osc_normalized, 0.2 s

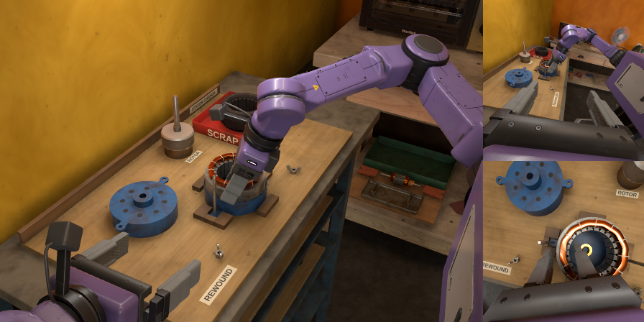R 524 -182 68, 39 9 -92, 22 -98 0, 42. L 489 159 221, -11 -95 -28, -99 11 3, 94. Camera 243 531 682, 28 -76 -58, -93 -36 2

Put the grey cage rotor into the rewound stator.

[-0.003, -0.001, 0.022, 0.002, -0.002, -0.005, 0.11, 0.000, 0.000, 0.000, 0.000, 0.000, 0.000, -1.00]
